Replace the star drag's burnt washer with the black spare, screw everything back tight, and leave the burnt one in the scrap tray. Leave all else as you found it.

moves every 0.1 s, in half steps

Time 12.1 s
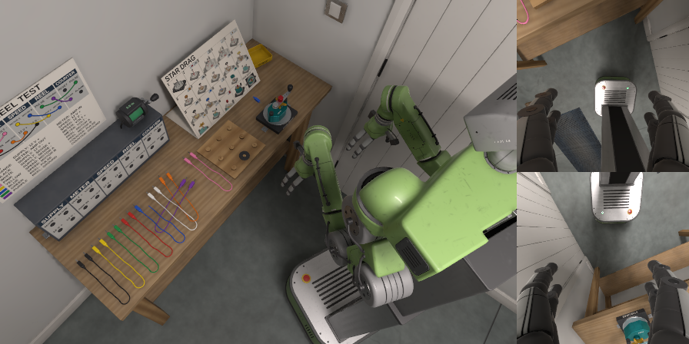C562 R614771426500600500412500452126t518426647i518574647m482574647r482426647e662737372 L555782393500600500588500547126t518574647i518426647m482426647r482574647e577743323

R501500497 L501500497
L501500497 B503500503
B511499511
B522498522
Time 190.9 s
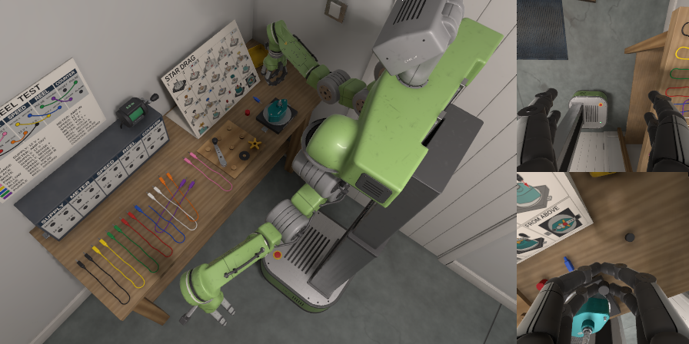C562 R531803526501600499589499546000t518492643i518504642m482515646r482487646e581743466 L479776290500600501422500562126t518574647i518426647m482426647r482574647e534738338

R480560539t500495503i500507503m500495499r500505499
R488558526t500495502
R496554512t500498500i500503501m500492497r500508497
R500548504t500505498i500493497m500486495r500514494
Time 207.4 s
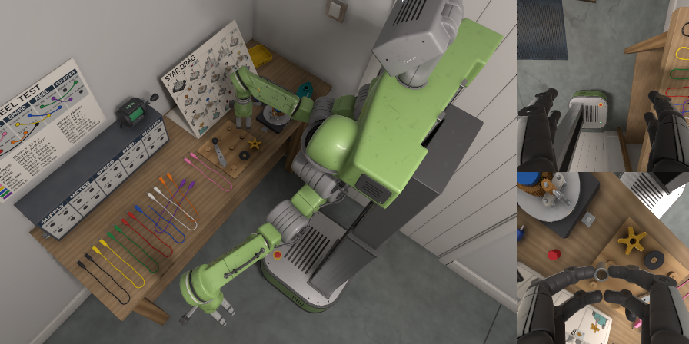C562 R499802465501600500500500400013t518484630i518514631m482508629r482492629e571752442 L479776290500600501422500562126t518574647i518426647m482426647r482574647e534738338

R473540480501524504500t500502499i500496498
R485538488501516502500i500497499m500502501r500498501
R494532496499508503500t500501499m500502501r500498501
R500524500499504503500
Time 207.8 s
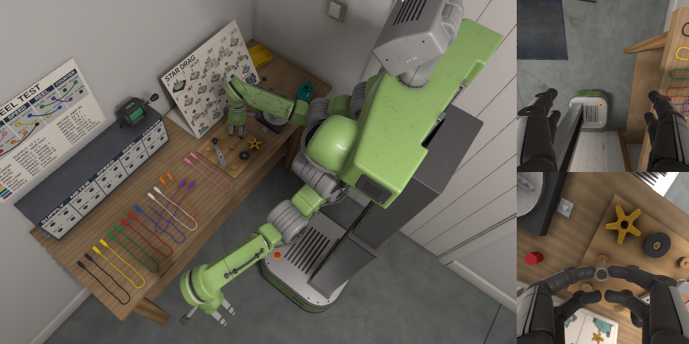C562 R495810462501600500487500401014t518484631i518514631m482510629r482490629e569753441 L479776290500600501422500562126t518574647i518426647m482426647r482574647e534738338

Ri500497499
hold
Rt500503499i500496498r500501500
Rm500499500
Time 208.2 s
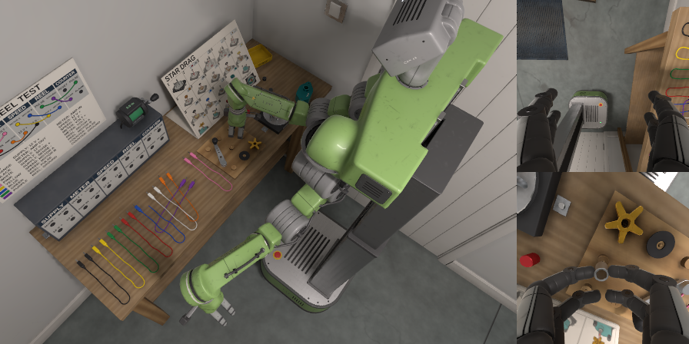C562 R495812462500600500486500401014t518484631i518514631m482510630r482489630e569753441 L479776290500600501422500562126t518574647i518426647m482426647r482574647e534738338

R502506499t500504498i499494497m500498499r500502499
R504518499t500504499
R504526499t500503499i499495498r500501500
R502524499i499496498
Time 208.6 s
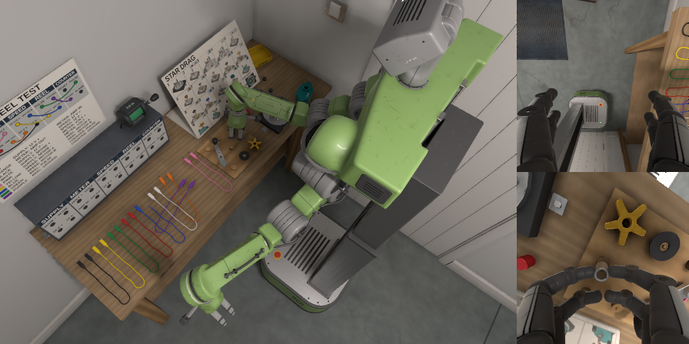C562 R495815462500600500486500401013t518484631i518514631m482509629r482491629e569754441 L479776290500600501422500562126t518574647i518426647m482426647r482574647e534738338

R502516499t500501499i500498499
Rt500500499i500499500
Rt500499500i500501500m500501500r500499500
Rt500498500i500502500m500503500r500498500
Rt500498500i500503500m500504500r500496500
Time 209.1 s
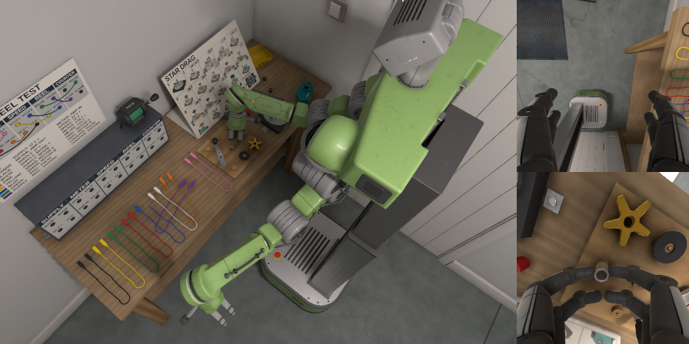C562 R495817462500600500486500401016t518483631i518515631m482509629r482490629e569754441 L479776290500600501422500562126t518574647i518426647m482426647r482574647e534738338

Rt500497500i500503500m500504501r500496500
Rt500494500i500507500m500510501r500490501
Rt500496500i500505499m500509501r500491501
Rt500498500m500508501
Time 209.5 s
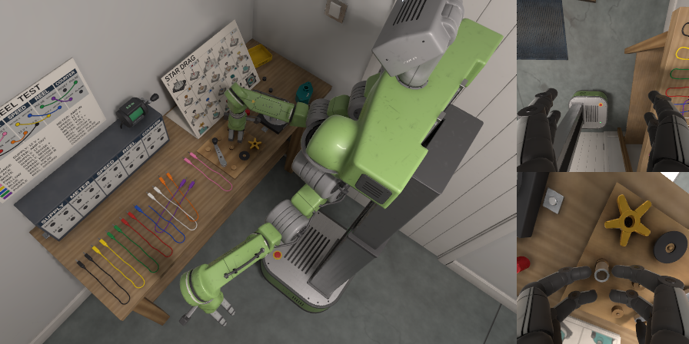C562 R495817462500600500486500401027t518478631i518521631m482518630r482482630e569754441 L479776290500600501422500562126t518574647i518426647m482426647r482574647e534738338

hold
Rr500498500
hold
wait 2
R503482501
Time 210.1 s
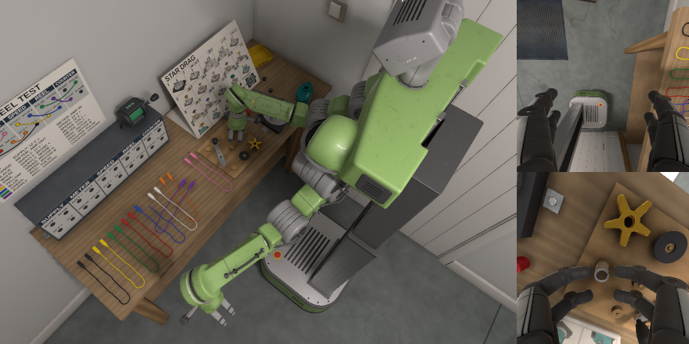C562 R495817462500600500486500401028t518478631i518522630m482522630r482478630e569754441 L479776290500600501422500562126t518574647i518426647m482426647r482574647e534738338

R504462500t500498500i500503500m500503500r500497500
R508446504500508500500t500492500i500508500m500508500r500492500
R514438508500520500500
R529430521500540500500t500495500
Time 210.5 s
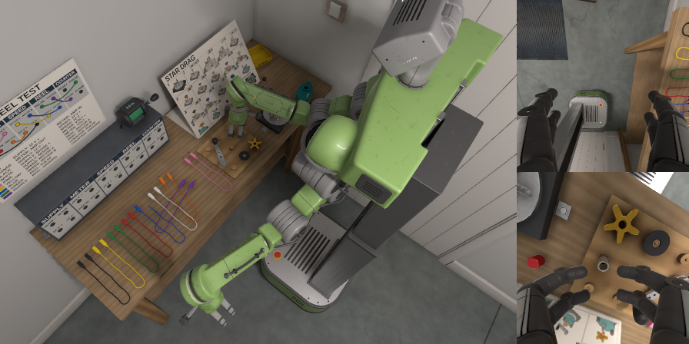C562 R496809462500600500482500402037t518473631i518526630m482526630r482474630e570753441 L479776290500600501422500562126t518574647i518426647m482426647r482574647e534738338

R547428534499558498500
R564434547499578498500i500501500m500501500
R576444555499592498500
R582456559499600498500
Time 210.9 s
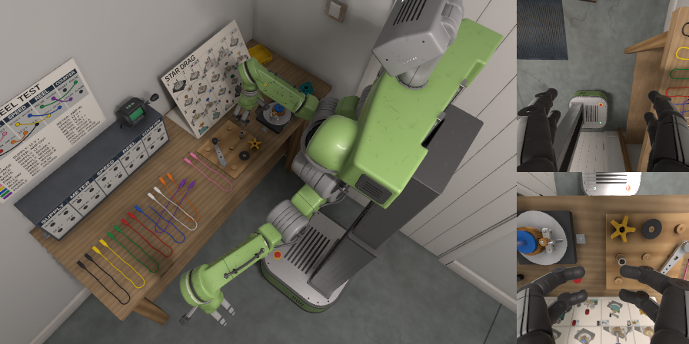C562 R508794471499600501433500426043t518470631i518530630m482530630r482470630e577754444 L479776290500600501422500562126t518574647i518426647m482426647r482574647e534738338

R582468559499602498500
R582480559499602498500
R582490561499602498500
R583504563499598498500
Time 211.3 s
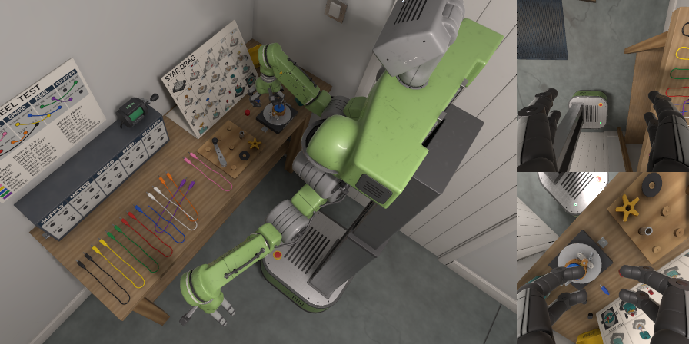C562 R524788484499600500401499490043t518470631i518530630m482530630r482470630e586754446 L479776290500600501422500562126t518574647i518426647m482426647r482574647e534738338

R582520561499592498500
R570538551500580500500
R555550539500566500500
R537558525499550498500
